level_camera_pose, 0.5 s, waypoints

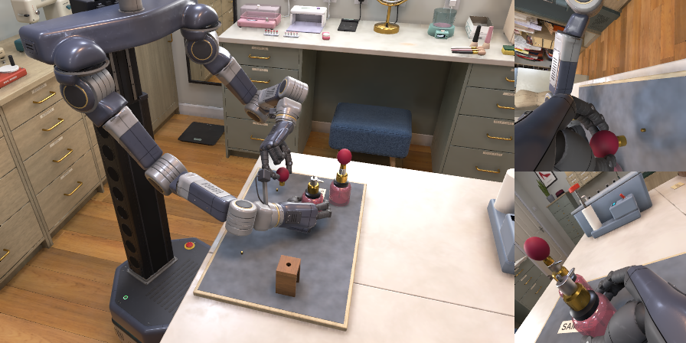R 139 713 894, 37 38 85, 92 0 -40, 52, tips 16 12 125, 24 80 125, 6 79 125, -10 43 56, -22 42 50. L 62 679 988, 32 82 -48, 84 0 55, 30, tips 15 -24 124, 24 -68 125, 6 -69 126, -10 -40 61, -21 -39 54. Base. Camera 767, -1 56 83, 100 1 0
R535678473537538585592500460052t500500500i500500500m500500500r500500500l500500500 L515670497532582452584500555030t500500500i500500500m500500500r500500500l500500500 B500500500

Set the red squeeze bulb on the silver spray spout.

R535678473537538585592500460037t500517498i499491499m500492498r500499501 L529650482545582464562500578015t501486497i499506499m500507498r500498496l500498497
